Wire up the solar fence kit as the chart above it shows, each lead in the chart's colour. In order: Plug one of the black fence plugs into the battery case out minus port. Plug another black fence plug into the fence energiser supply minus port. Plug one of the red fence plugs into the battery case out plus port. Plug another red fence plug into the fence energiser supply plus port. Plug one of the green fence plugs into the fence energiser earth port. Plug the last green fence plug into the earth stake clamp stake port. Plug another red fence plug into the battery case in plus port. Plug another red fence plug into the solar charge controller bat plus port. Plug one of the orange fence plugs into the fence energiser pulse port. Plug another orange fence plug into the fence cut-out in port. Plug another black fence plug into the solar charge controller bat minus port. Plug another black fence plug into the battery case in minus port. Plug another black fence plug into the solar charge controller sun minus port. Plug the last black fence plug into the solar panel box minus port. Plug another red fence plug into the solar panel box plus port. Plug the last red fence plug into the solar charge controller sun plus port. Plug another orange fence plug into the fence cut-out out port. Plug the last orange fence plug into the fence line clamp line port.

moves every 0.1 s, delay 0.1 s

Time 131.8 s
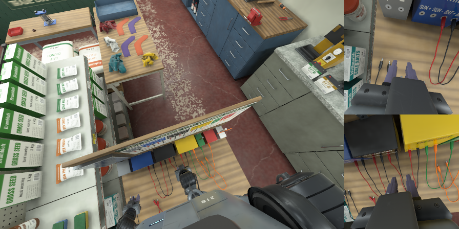C569 R516718232491598518594502534026e597644203 L434746180492593536596497527026e408616130

R507494498e499502506 L491505485499501502500
R503496500 L495503491
R503498501500500499500 L499501495
L499500498
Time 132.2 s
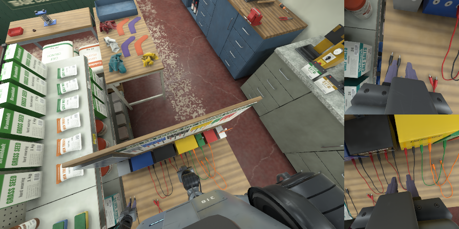C569 R519715232493598517594500534026e597645204 L430748174491593535597500526026e408616129

R500500500
L500500500
hold
hold
L499514500
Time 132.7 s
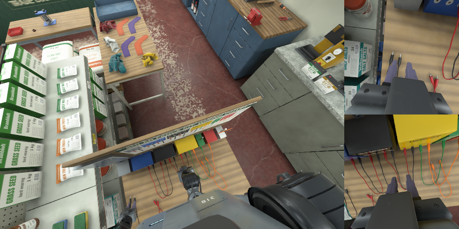C569 R519715232494598517594500534026e597645204 L430748174491593535597500526026e408616129

L499528500e513520509
L500533500
L499531500
L500524499
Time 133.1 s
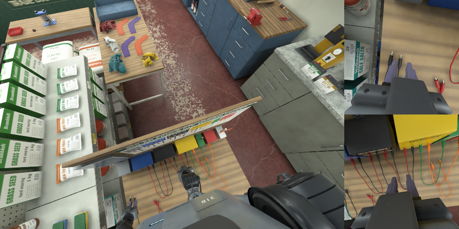C569 R519715232494598517594500534026e597645204 L430760174491593535597500526026e415625134

L500516500
L500508500
L500502500
hold
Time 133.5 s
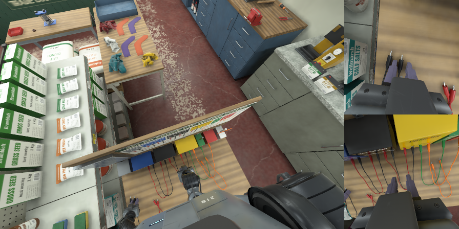C569 R519715232494598517594500534026e597645204 L430765174491593535597500526026e418628135

L500501500500500500474
hold
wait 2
L500501500
hold
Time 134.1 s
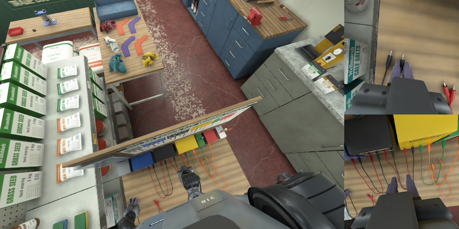C569 R519715232494598517594500534026e597645204 L430765174491593535597500526011e418628135

L500498500
L500486500
L501471500
L507459501500498500500
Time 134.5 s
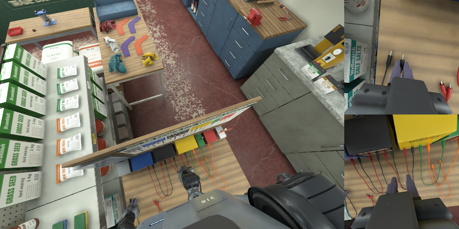C569 R518715232494598517594500534026e597645204 L430757174490593535596500526011e414624133

L515455504500497500500
L522456509500496500500e487479490
L525462516501496500500
L523481530501497500500
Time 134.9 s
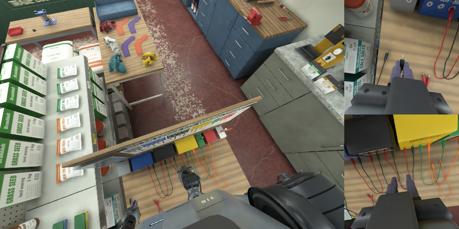C569 R519715232494598517594500534026e597645204 L438740178489593534595500531011e409614128

L521501542500498500500
L517513549
L514518548
L511520547
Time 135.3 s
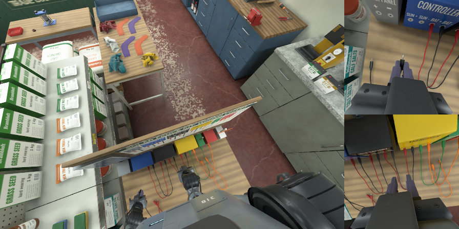C569 R519715232494598517594500534026e597645204 L446744197488593534594500533011e417626133

L509519546
L504516542
L499512536
L496508527
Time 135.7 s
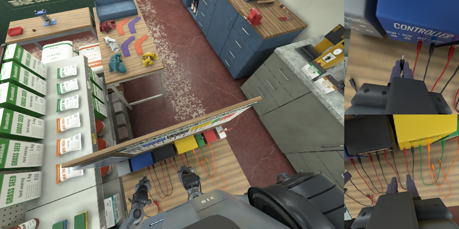C569 R519715232494598517594500534026e597645204 L448751216488593534594500533011e423636143

L496506519e500507513
L497503511e498504509
L497501506
hold
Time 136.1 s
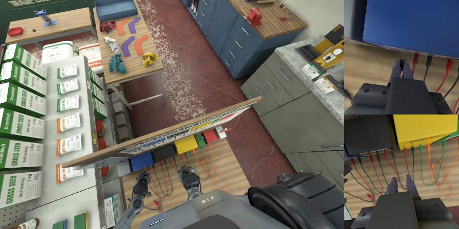C569 R519715232494598517594500534026e597645204 L447753222488593534594500533011e423639147

L500500501
hold
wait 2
L499500502
L497500505
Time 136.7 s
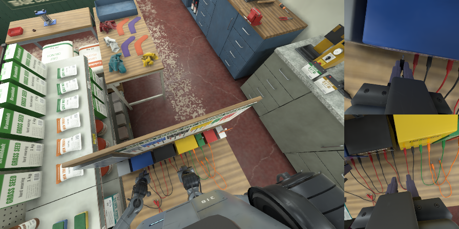C569 R519715232494598517594500534026e597645204 L447753222488593534594500533011e423639147

L496500507501499500500
L497500507
L497499507
L496499510501500501500
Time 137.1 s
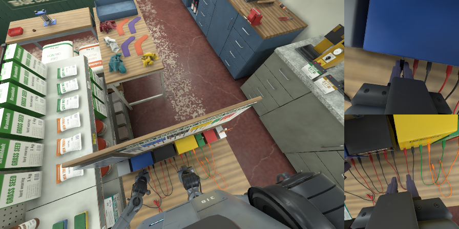C569 R519715231494598517594500534026e597645205 L445753225488593534594500534011e423639148

L495498512502500501500
L495498512503499501500
L493497515504499501500
L492497518504499501500
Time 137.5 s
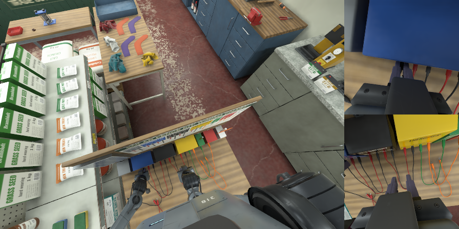C569 R519715231494598517594500534026e597645205 L444753227488593535594500534011e423640150

L491496519504499501500
L490496521505499502500
hold
L491496520
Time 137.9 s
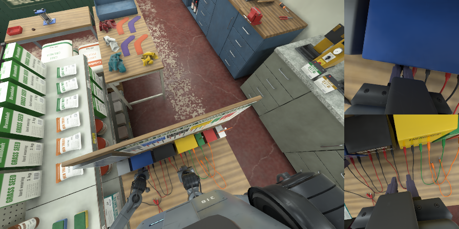C569 R519715231494598517594500534026e597645205 L444753228488593535594500534011e423640150

L494497513503499501500
L497499507501500500500
L500500501500500500500
L502500496499500500500
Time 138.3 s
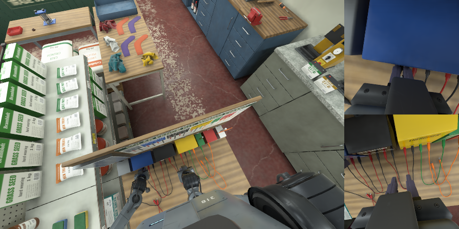C569 R519715231494598517594500534026e597645205 L444753227488593534594500534011e424640149

L503501496
hold
L503501496499501499500
hold
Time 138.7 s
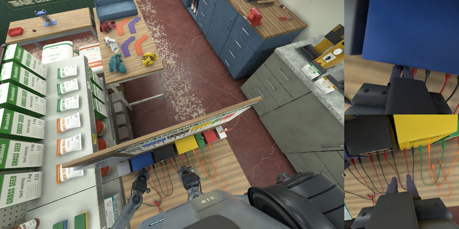C569 R518715232494598517594500534026e597645204 L444753227488593534594500534011e424640149

hold
L501500498499500500515
L500500499500500500500
L500500500
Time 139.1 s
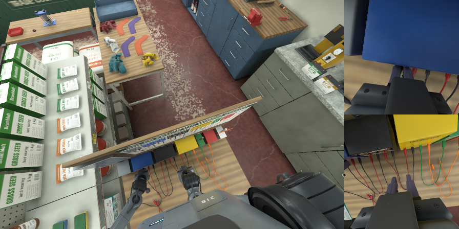C569 R519715232494598517594500534026e597645204 L444753227488593534594500533011e424640149

hold
hold
L500499499
L501492497
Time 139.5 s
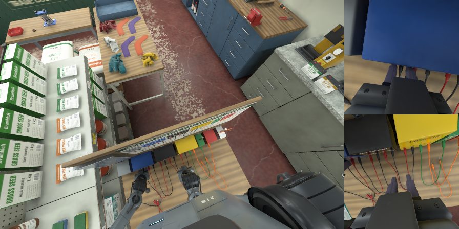C569 R519715232494598517594500534026e597645204 L444753227488593534594500533026e423640149

L501485493500499500500
L497480483500495500500
L491478474500490500500e490483479
L487484469500486500500
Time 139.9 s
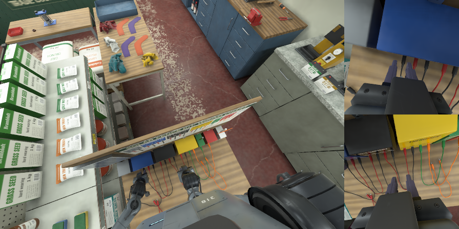C569 R519715232494598517594500534026e597645204 L443745220486593533591500541026e420634142

L483491469500484500500
L483495468500483500500
L483497468500483500500
L483499468500483500500
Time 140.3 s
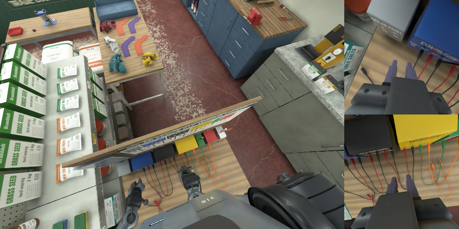C569 R519715232494598517594500534026e597645204 L436742206478593528578499563026e420628133

L482501469500483501500
L482504468500483501500
L483506468500483500500e503491490
L484507468500483500500
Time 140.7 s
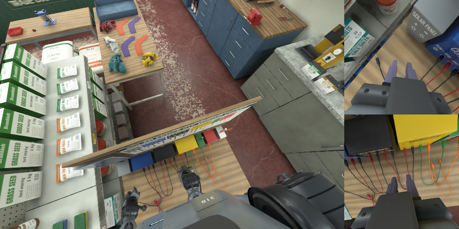C569 R518715232494598517594500534026e597645204 L427744190470593520556500583026e422624128

L483508468500484500500
L485509470500485500500
L487508474500486500500
L491506482500490500500
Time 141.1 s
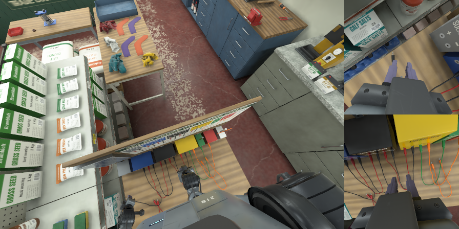C569 R519715232494598517594500534026e597645204 L421747178467593514538499593026e425621124

L494504488500494500500
L497502494500497500500
L498501496500498500500
hold
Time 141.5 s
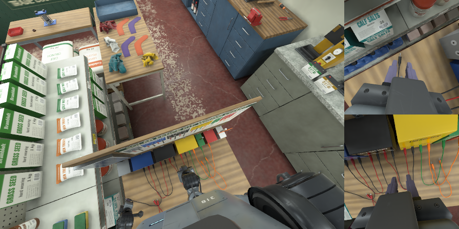C569 R519715232494598517594500534026e597645204 L419748174466593512531499595026e426621123

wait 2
L500500500
L500502500
L499514501499496500500
L498526502499493500500
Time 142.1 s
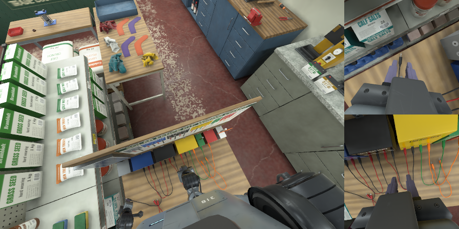C569 R518715231494598517594500534026e597645204 L419751174466593511529500596026e428623124

L499531502500495500500
L500531500500498500500e510521518
L500525500e506517516
L500515501
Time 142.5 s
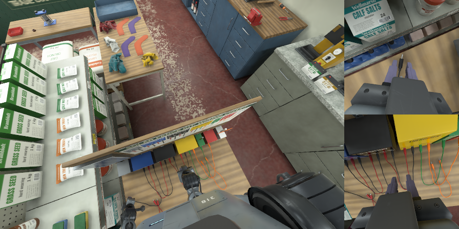C569 R519715232494598517594500534026e597645204 L418764175465593509525500597026e433632132

L501507500
hold
hold
L500500500500500500474
hold
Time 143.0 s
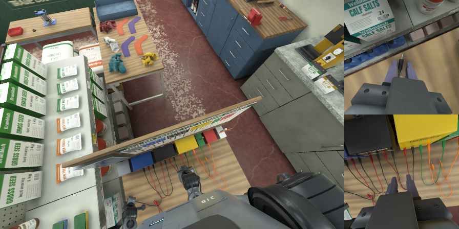C569 R519715232494598517594500534026e597645204 L419765175465593509525500597026e434633133

hold
hold
hold
hold
L499492500
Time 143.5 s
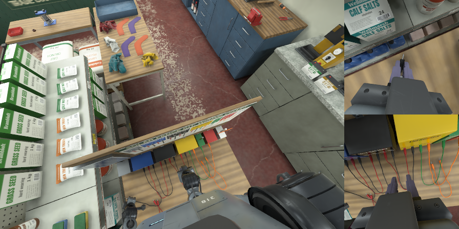C569 R519715232494598517594500534026e597645204 L419765175465593509525500597011e434633133

L499477500
L500469498500505500500
L502471497500512500500
L504478498500516500500
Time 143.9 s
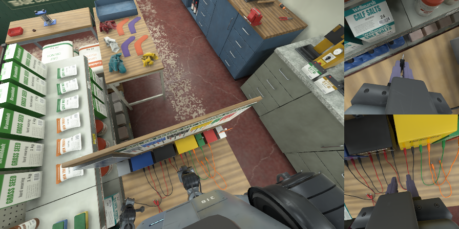C569 R519715232494598517594500534026e597645204 L419754174466593512533500594011e428625126

L504485498500518500500e479485495
L504489498500519500500e479487498
R500500500 L504489497500519500500e482488499
L504489497500518500500e483487499
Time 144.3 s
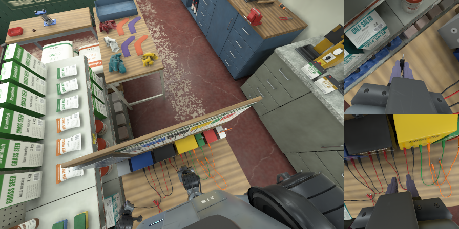C569 R519715232494598517594500534026e597645204 L420748174470593520555500583011e419618124

L504490497500518500500e483488500
L505490497500518500500
L505490497500518500500
L505490497500518500500
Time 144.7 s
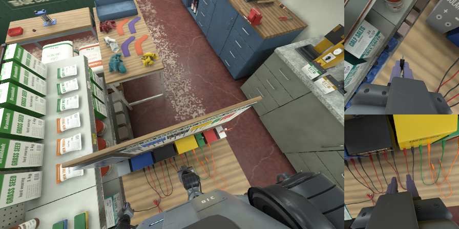C569 R519715232494598517594500534026e597645204 L423744172477593527576500565011e412613124

L504489497500518500500
L504492504500518500500
L504498517500517500500
L504506532500512500500
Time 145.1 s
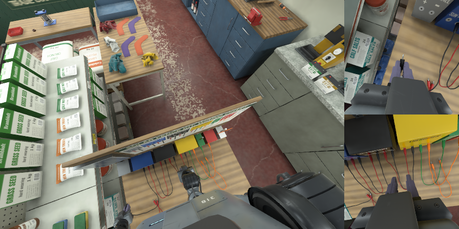C569 R519715231494598517594500534026e597645205 L424740173485593532591501541011e406610126

L502514544500505500500
L500518550
L499519551500500499500
L498517547e506526523
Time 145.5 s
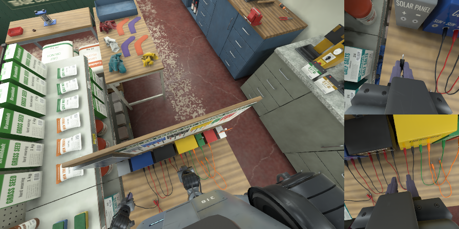C569 R519715232494598517594500534026e597645204 L425746193487593534594501534011e409621134

L495514541
L494510533
L494507525
L495504516
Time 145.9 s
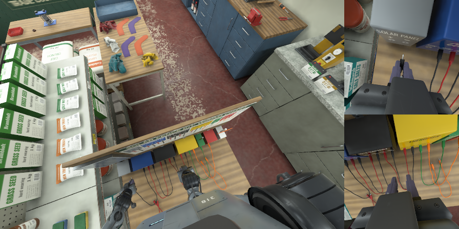C569 R519715232494598517594500534026e597645204 L423752210488593534594500534011e411629142

L496502509
L499501504
L500500502
hold
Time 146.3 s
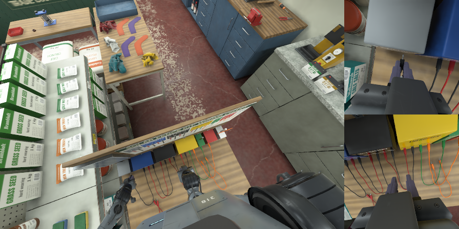C569 R519715232494598517594500534026e597645204 L422753214488593534594500534011e411630143

hold
L499500501500501500500
L498500503
L497500505
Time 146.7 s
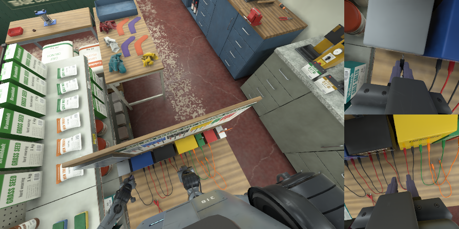C569 R519715232494598517594500534026e597645204 L421753215488593534594500533011e410630144

L497500506501500501500
L497499508
L496499510
L494498513502499500500
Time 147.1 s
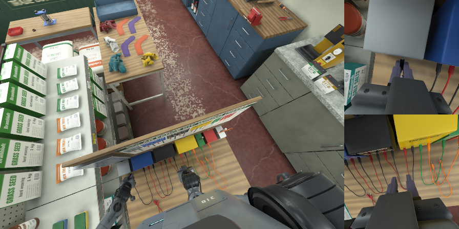C569 R519715231494598517594500534026e597645205 L420753217488593534595501533011e410631145

L494497514503499501500
L492497516504499502500
L491496519505499502500
L490496521
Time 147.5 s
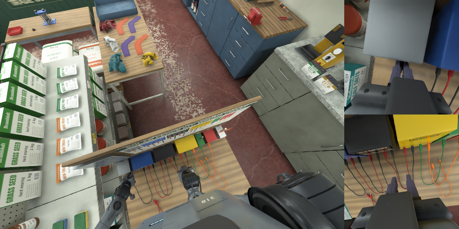C569 R519715231494598517594500534026e597645205 L420753218487593534594501533011e410631146

L489495521505499501500
L489495522506499502500
L490495520
L493497513503500501500
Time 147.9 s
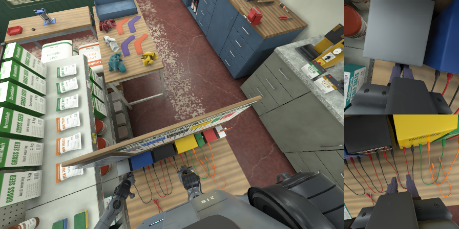C569 R519715231494598517594500534026e597645205 L419753219487593535594500533011e410631146

L497498506501500500500
L500499500500500500500
L502500496499500500500
L503501495498501500500
